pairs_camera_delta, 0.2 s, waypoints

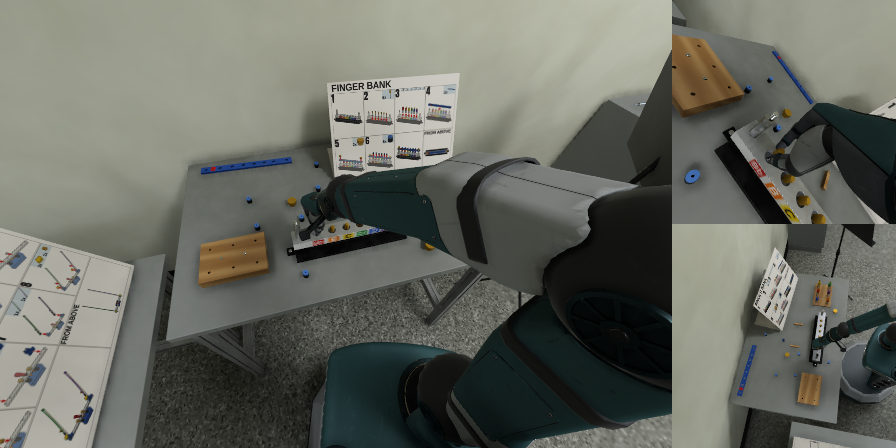R -52 7 664, 0 61 79, -51 -68 52, 0, tips 15 36 124, 16 57 125, 7 45 64. Base. Head 5 53. Camera 1424, 0 -61 -79

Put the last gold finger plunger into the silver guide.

position x=+0 y=+3 z=+4 grip=+1 thumb thumb_x=+1 thumb_y=+12 thumb_z=-4 index index_x=+2 index_y=-12 index_z=-5 middle middle_x=+0 middle_y=+0 middle_z=+0
